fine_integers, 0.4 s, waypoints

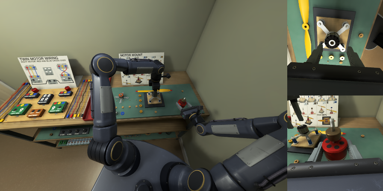R 505 -100 132, 78 57 -26, 59 -81 0, 57. L 531 118 146, -1 0 -100, -91 -42 1, 62. Base. Head 20 52. Camera 45 26 715, 58 21 -79, 35 -94 0
50452,-9988,13174,-21241,-6893,-16264,5733,53093,11808,14586,26396,-16967,-152,6169,0,0,0,3524,9015

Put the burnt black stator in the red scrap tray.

50377,-9987,13263,-21221,-6898,-16283,4739,54323,11242,14528,26427,-16987,-68,6169,-1,2,-1,3504,9012
